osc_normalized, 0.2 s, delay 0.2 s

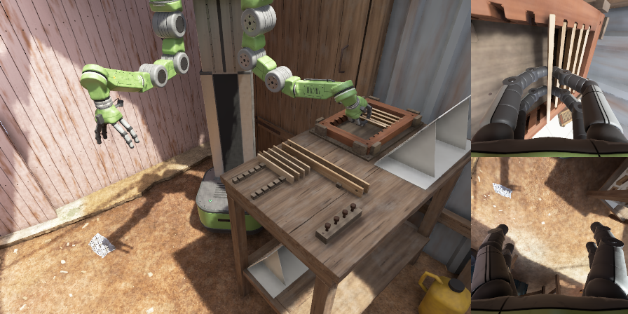R 542 -321 140, 0 0 -100, 15 99 0, 126, tips 18 -74 147, 18 74 147, -18 74 147, -18 -74 147. L 200 663 60, -49 50 -72, -51 50 70, 0, tips 19 8 145, 18 -8 146, -18 -8 146, -18 8 145. Base. Camera 1407 313 722, -79 -16 -59, -14 99 -7

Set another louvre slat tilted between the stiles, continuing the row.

[0.000, 0.000, 0.000, 0.000, 0.000, 0.000, -1.00, 0.000, 0.000, 0.000, 0.000, 0.000, 0.000, 0.000, 0.000, 0.000, 0.000, 0.000, 0.000, -0.023, 0.021, -0.034, 0.000, 0.000, 0.000, 1.00, 0.000, 0.000, 0.000, 0.000, 0.000, 0.000, 0.000, 0.000, 0.000, 0.000, 0.000, 0.000, 0.000, 0.000, 0.000]
